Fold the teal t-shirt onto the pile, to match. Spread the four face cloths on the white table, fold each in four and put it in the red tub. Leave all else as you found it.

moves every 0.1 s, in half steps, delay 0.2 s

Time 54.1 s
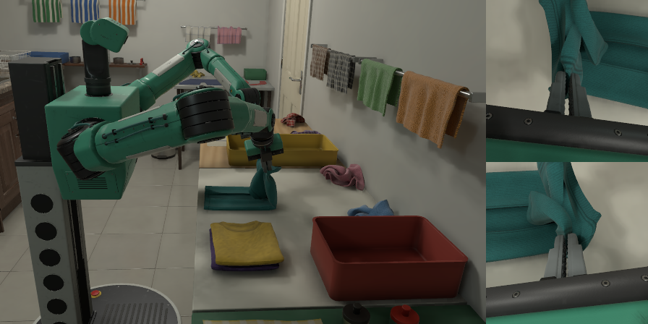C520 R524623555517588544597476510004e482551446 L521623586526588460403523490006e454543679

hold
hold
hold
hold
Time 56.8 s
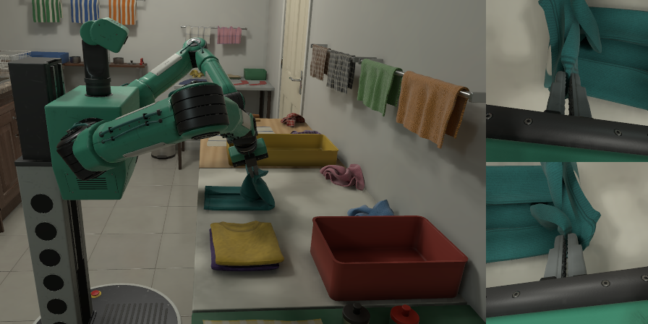C520 R510628554524586545594469510004e479548444 L507628585532586461405531491005e450545683

R444532494502500492500 L445530496500500492500
R446532494502500492500 L447532497502500492500
R448538495500500494500 L449538497502500492500
R452540496500500494500 L452540496500500494500
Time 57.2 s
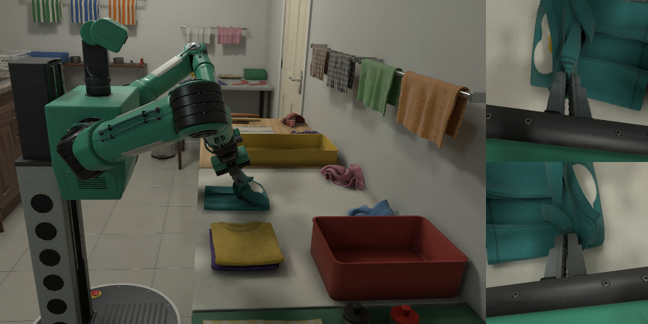C520 R499635553529584546592463509004e480549444 L495635584538584462408537491005e450548686

R455540497500500494500 L455540497500500494500
R459538498501500494500 L459538498501500494500e520540503
R468532498501500496500 L468532498501500496500e516532500
R476524498501500496500 L476524498500500498500e513526499
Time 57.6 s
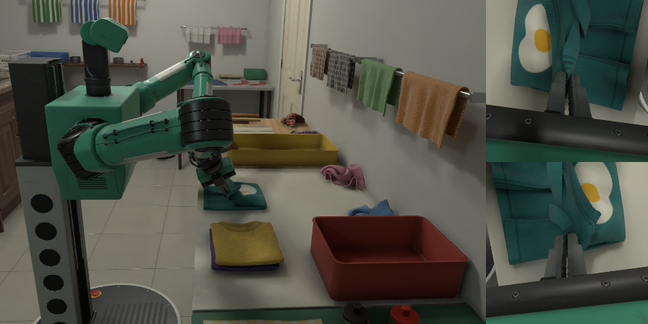C520 R490644552533583546591459509004e484558445 L486644584542582462410542491005e454557687

R488512499 L486512498
hold
hold
hold
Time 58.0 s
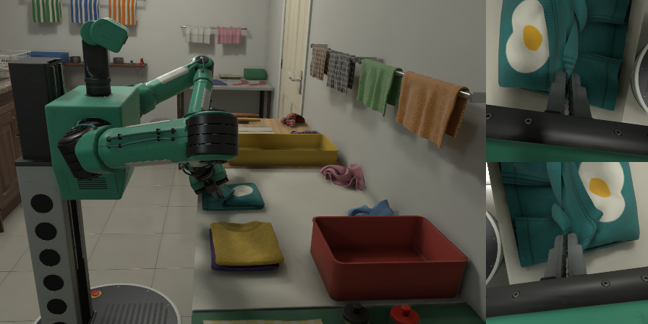C520 R487647552534582546590457509004e486562445 L483647583542582462410542491005e456561687

L500498500500500498500
hold
hold
R499496498499500506540 L498498501500500506540
R500496498499500512540 L500498502499500512540e492498506
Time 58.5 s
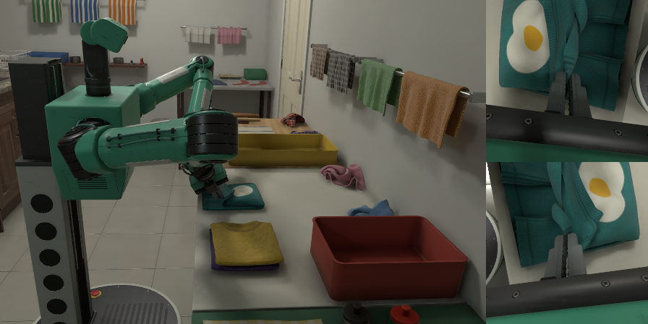C520 R487647552534582546590457509004e486562445 L483647583543582462410543491005e456561687

R502494500497500518540e491466504 L501494502497500518540e489500510
R502494500496500524540 L501494502498500524540
R504494501497500528531 L502494500497500528531
R504496499498500531500 L502496499498500531500e500498500
